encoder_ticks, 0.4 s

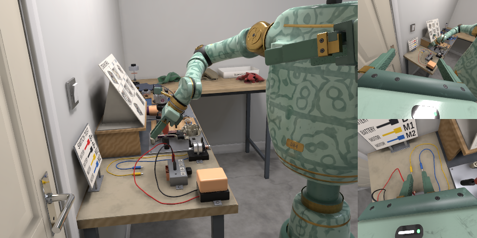R joints 25 79 -50 132 47 -87 -65, 401 -404 145, 57 -30 -76, -46 -89 1, 24. L joints 48 62 -16 104 -71 82 -77, 444 245 473, 21 -95 -22, -97 -18 -13, 110. Torso joints 433. Base. Camera 801 548 533, -44 -84 -31, -88 48 -5
2333,2941,1481,3544,2586,1053,1306,24,2590,2757,1869,3227,1243,2985,1173,110,433,0,0,2048

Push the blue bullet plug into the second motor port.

2453,2856,1508,3284,2911,1069,995,24,2590,2757,1869,3227,1243,2985,1173,110,433,0,0,2048
